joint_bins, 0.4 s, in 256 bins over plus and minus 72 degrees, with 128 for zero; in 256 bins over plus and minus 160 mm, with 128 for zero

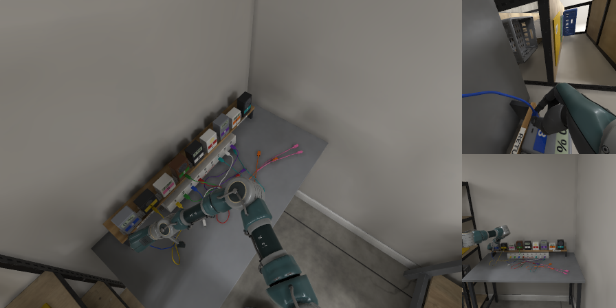R joints 85 65 -121 85 -29 -3 64, 635 -369 135, 61 -34 -71, 50 87 2, 2, tips 15 34 125, 16 56 126, 7 45 63, -10 43 56, -22 42 51. Torso joints 812. Base. Camera 225 -186 1119, 7 -55 -83, -99 -13 0

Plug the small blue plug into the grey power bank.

121 129 137 123 125 137 126 0 128 128 128 128 129 129 128 128 128 128 128 128 128 128 128 128 128 128 128
